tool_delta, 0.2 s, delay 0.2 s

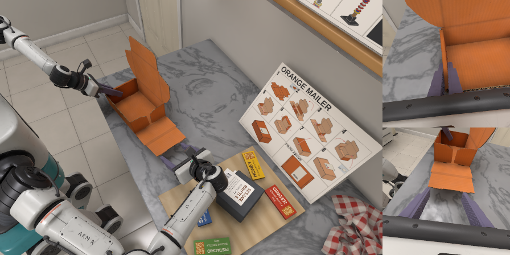R -64 818 457, -50 57 65, 79 0 62, 80. L -327 850 782, 60 73 34, 61 -14 -78, 9. Base. Camera 1694, 0 82 57, 100 0 0

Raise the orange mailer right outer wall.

R511500548501504500500 L501493499485500486491 B500500500
